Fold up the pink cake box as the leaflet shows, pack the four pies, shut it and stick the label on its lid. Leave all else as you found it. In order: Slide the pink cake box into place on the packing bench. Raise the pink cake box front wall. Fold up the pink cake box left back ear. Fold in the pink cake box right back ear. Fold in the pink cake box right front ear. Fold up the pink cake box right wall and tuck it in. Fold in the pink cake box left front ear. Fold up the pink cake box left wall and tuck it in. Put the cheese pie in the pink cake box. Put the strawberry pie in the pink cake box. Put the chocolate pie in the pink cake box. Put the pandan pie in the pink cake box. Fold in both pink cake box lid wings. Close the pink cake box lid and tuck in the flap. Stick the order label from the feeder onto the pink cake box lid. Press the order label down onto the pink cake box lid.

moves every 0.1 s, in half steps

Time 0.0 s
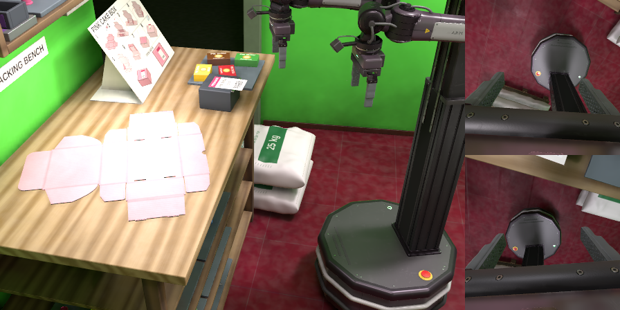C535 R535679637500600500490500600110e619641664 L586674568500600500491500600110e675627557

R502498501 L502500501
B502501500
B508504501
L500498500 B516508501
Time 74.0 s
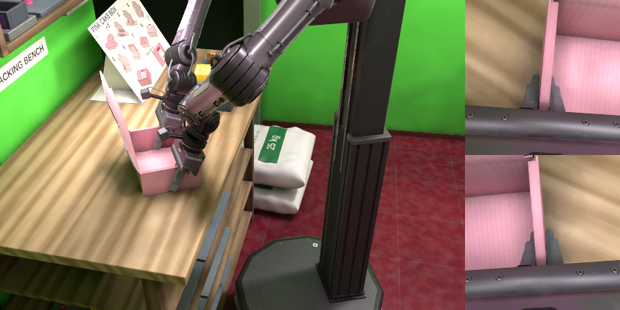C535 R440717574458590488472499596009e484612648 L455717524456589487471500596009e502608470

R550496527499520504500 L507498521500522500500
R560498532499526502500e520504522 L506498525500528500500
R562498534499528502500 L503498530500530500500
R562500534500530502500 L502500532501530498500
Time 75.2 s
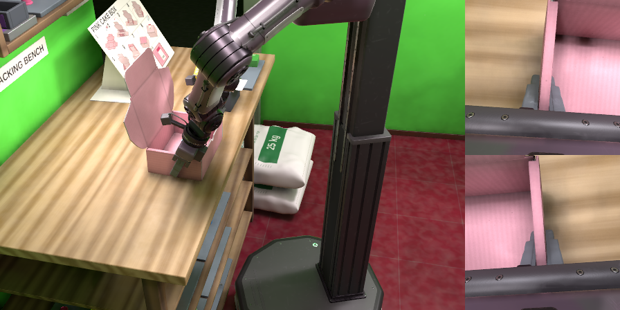C535 R469717591457589512525499597009e498617659 L456716540455589511524501597009e494601475

R503498497500498502500
hold
R501498498500498502515 L502500500500498498515
hold
hold
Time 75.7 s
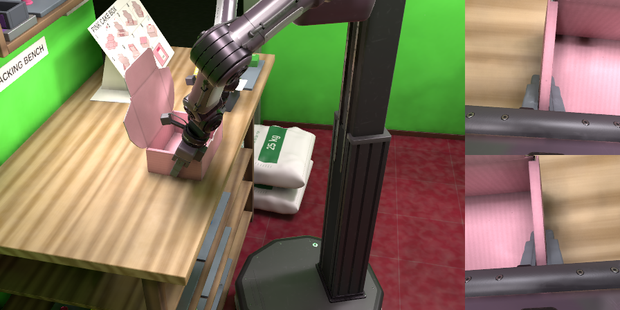C535 R469717591457590511525500597016e498617659 L456716540455589511525500597014e494601475

hold
L504504499500498500500
L504502499
hold
hold
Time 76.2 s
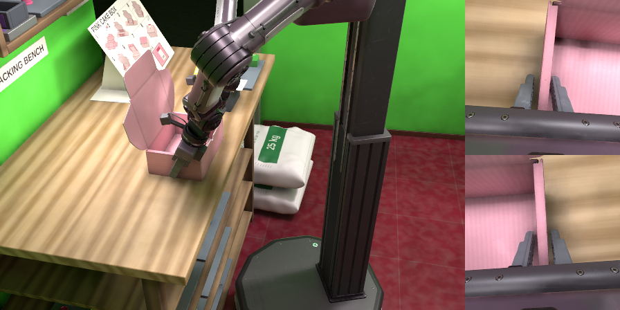C535 R469717591456589511524500597024e498617659 L456716540456589511524500597024e494601475

R502496500500500500500 L504498499500500498500
R510474498498500490500e520500515 L512474497498500490500
R517448496495500481500e546508528 L516446496496500483500
R520430497495500481540 L519428495496500483503
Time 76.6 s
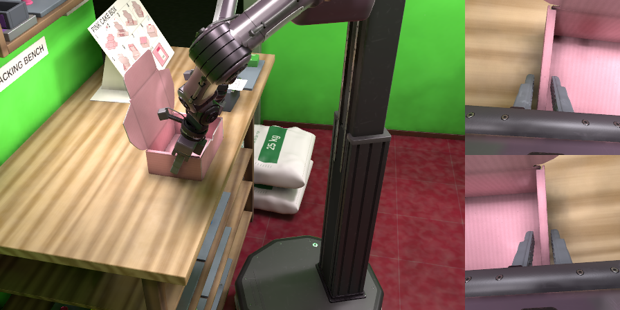C535 R470711590463593509524500597024e503617662 L458711540462592509524500597024e494598473

R525418500497500488540 L526420487497500488500e498458468
R522420507500504500540 L529424474498506492500
R514440515505516511540 L529450451501520496500
R508462515506520515540 L530472432505530497500
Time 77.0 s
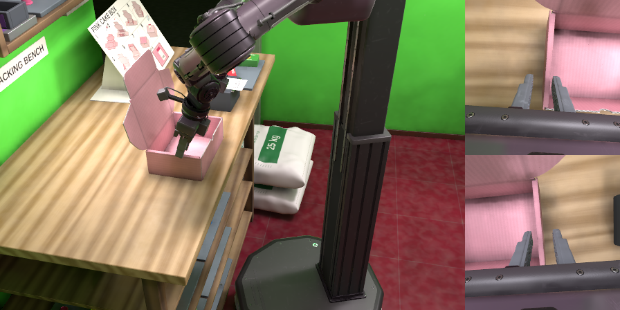C535 R474695592465593511529500596036e515621665 L464696534469595510531499595027e496588462

R505482505504512509540 L532482422505532495500
L532484422505534495500
L532484424505534497500e572470434
L533484426505532497500e578478441
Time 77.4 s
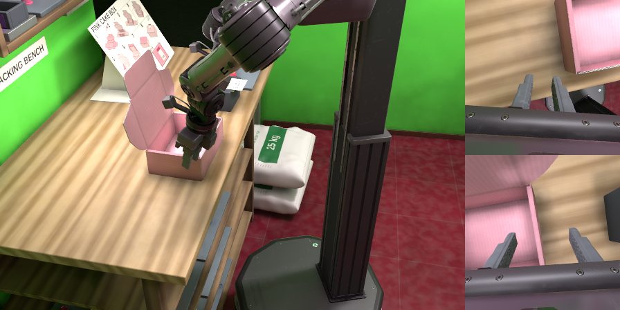C535 R475693592462591514534499594076e516621665 L471692517477595521554494584027e511580446

L534484423505532495500e580482449
L532482424505534495500
L532484424503534497500
L532484422503534497500e562486476
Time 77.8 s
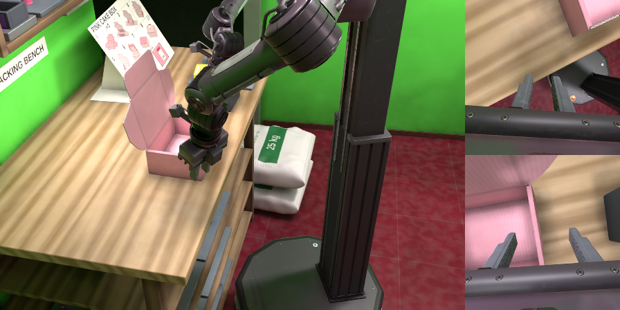C535 R475693592462591514534499594076e516622665 L478689499486595529573490568027e527575437

L534484423505532495500e559490481
L529486435503528497500e540486488
L516492467e514494497
L505498495500504498500
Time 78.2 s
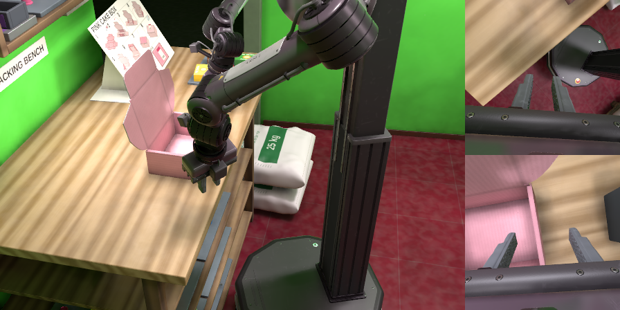C535 R475693592462591514534499594076e516622665 L483686486494594534584486552027e538573434

L501500504
hold
hold
L502498501
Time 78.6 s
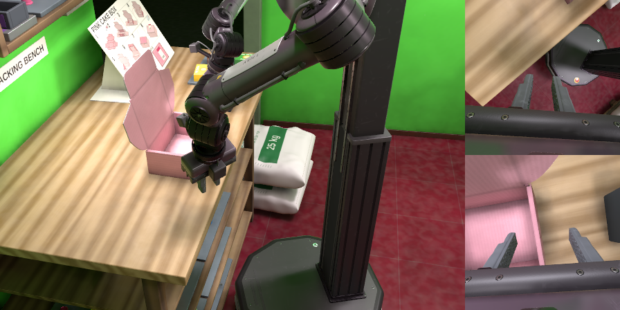C535 R475693592462591514534499594076e516621665 L483686486495594534584485552027e537573434

R505500503 L504498501
hold
L502498501
hold
hold
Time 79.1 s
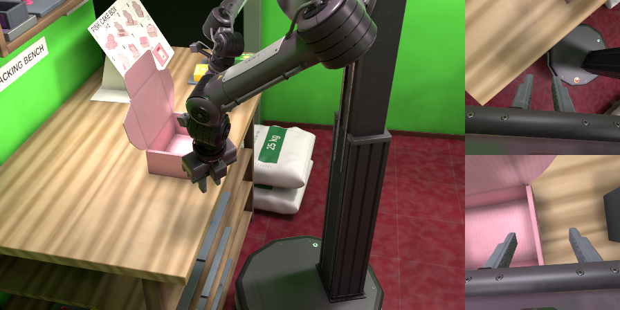C535 R475693592462591514534499594076e516621665 L484686486495594534584486552027e537573434

B500500497
R502498501 B499501487
B499502471
R503500503 B499503455
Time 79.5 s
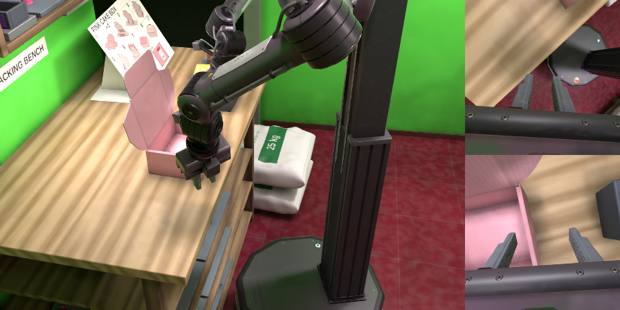C535 R477693597463591517540499592076e521621667 L479686490497594534587486547027e532573434

B499503444
B498504436
B498504434
B499504436
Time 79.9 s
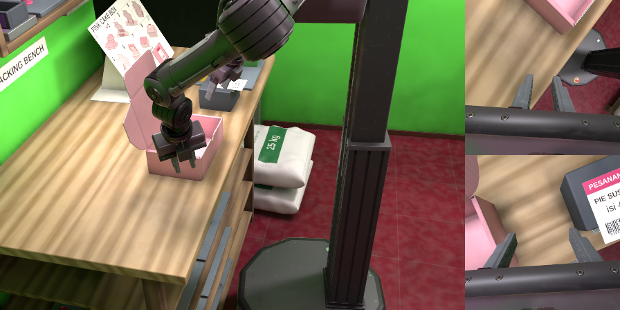C535 R486693612467591523557499582076e542621671 L467686507504594534595486529027e509573441

B499504444
B499503455
B499502469
B500501486
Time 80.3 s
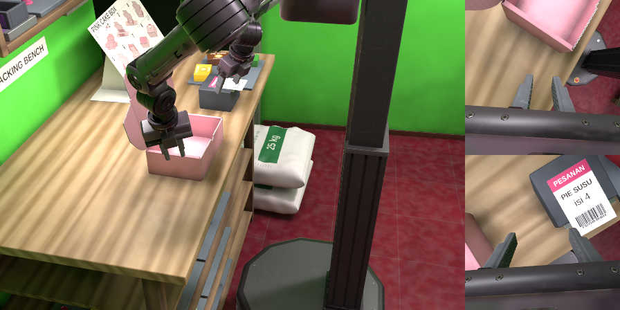C535 R493693619470591527567499575076e557621672 L461686518508594533597486517027e492573449

hold
hold
hold
hold
hold
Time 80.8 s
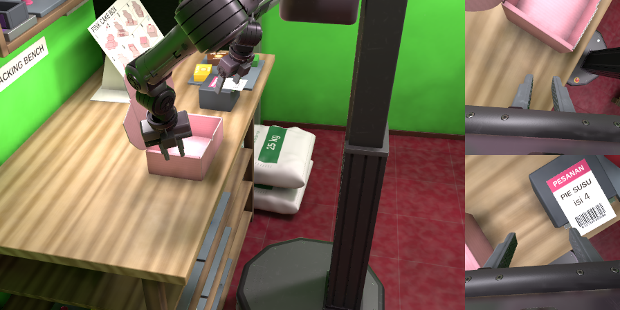C535 R493693619470591527566499575076e558621672 L461686517508594533597486517027e491573449

R488504542500514500500
R473508581500530500500
R470508592500536500500
R472502585500536500500
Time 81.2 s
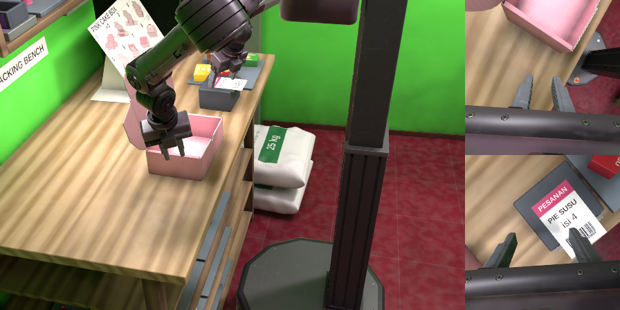C535 R488694633476591532579499561076e564623669 L461686517508594533597486517027e491573449

R475500581500536502500e512526466
R474498579500536502500e500524467
R473498579500534500500
R474500579500534500500
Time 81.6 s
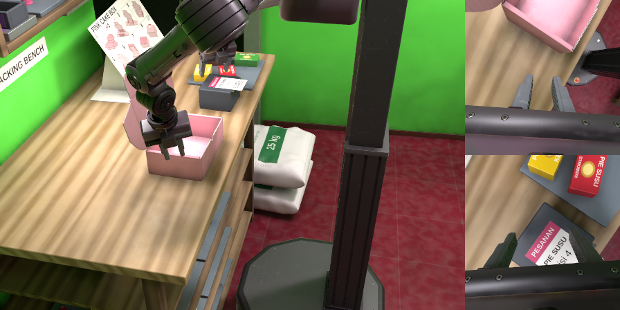C535 R481694651485592537593499538076e566629661 L461686517508594533597486517027e491573449

R474498579502536501500
R474498577502536501500
R472500577500536500500
R472506577500534500500
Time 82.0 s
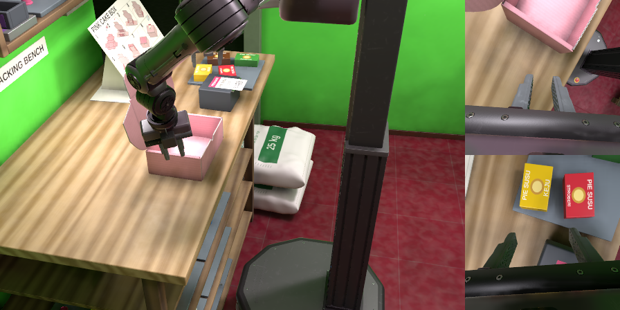C535 R475695668496592540599499511076e560633655 L461686517508594533597486517027e491573449

R470522578500532502500
R470532576500530502500e442476533
R482522550500518502500e459482525
hold
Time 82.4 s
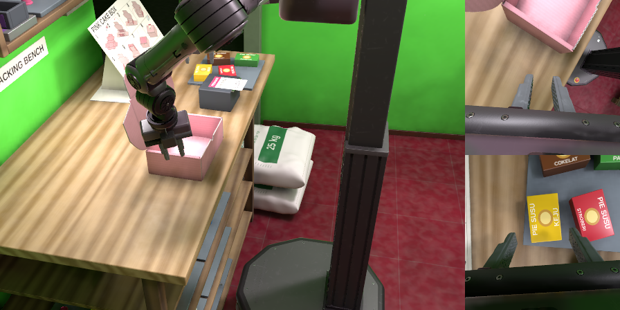C535 R469700683504592540600500490076e550630659 L461686518508594533597486517027e492573449

R504498499
hold
hold
hold
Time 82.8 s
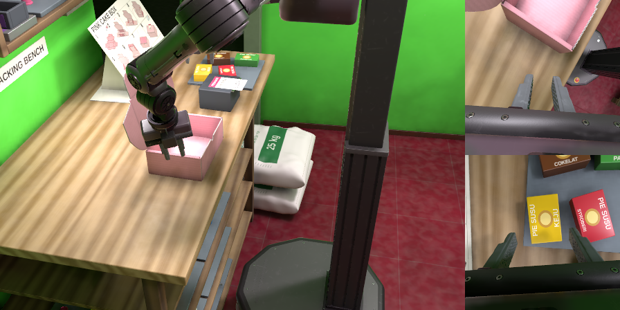C535 R469700682504592540600500490076e550630659 L461686517508594533597486517027e492573449

R500500502
R500500502
hold
R502498500
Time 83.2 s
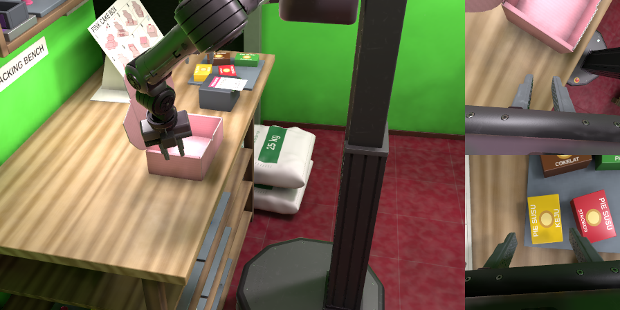C535 R469700683504592540600500490076e550630660 L461686518508594533597486517027e492573449

hold
hold
R509528518500498500500
R515558535500496500500
